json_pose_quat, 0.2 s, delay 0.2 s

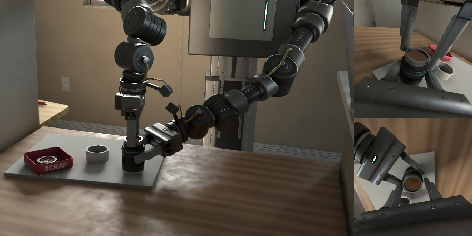R 652 -295 902, 0 0 -100, 100 0 0, 56. L 652 -296 856, 57 -78 -27, -81 -59 0, 57. Camera 1858 -143 1351, -95 -3 -31, -5 100 4
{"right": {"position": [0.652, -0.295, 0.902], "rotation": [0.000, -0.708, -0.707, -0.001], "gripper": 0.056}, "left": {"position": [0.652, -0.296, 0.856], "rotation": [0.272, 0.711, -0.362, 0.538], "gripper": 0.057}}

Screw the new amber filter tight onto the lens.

{"right": {"position": [0.653, -0.295, 0.901], "rotation": [0.001, -0.345, -0.939, -0.001]}, "left": {"rotation": [0.271, 0.713, -0.361, 0.537], "gripper": 0.048}}
